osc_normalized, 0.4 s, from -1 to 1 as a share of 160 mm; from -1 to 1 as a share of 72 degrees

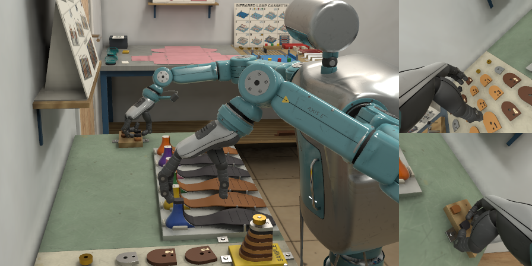R 603 -476 14, 0 0 -100, 91 42 0, 15, tips 17 25 106, 18 68 108, 6 43 74. L 499 379 207, 0 0 -100, -100 -1 0, 80, tips 15 1 125, 24 -94 125, 7 -94 125. Base. Camera 597 1209 602, -12 -94 -32, -99 12 2

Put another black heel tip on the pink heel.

[-0.001, -0.003, 0.002, -0.004, 0.002, 0.000, 0.82, 0.000, 0.021, 0.001, 0.001, -0.027, -0.001, 0.000, 0.000, 0.000, 0.000, 0.000, 0.000, 0.000, 0.000, 0.000, -0.67, 0.000, 0.000, 0.000, 0.000, 0.000, 0.000, 0.000, 0.000, 0.000, 0.000, 0.000, 0.000]
